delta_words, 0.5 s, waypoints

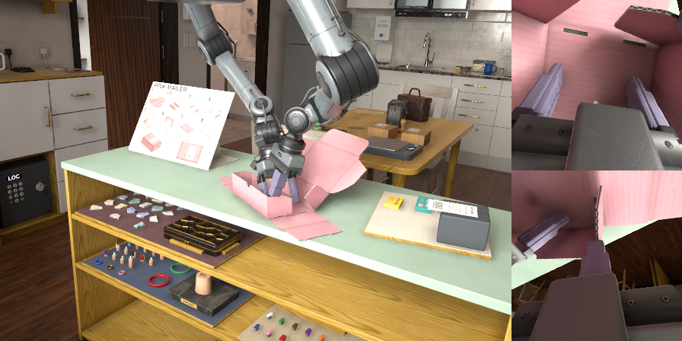R 69 427 1169, -26 96 7, 45 18 -88, 0. L 94 489 1258, 23 87 -44, -89 0 -46, 85. Base. Camera 509, 1 30 95, 100 -4 0

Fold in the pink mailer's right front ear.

R right 14 up 10 near 8 tipnear 1 tipright 1 L left 1 down 10 away 2 tipaway 0 open 1 B500500500
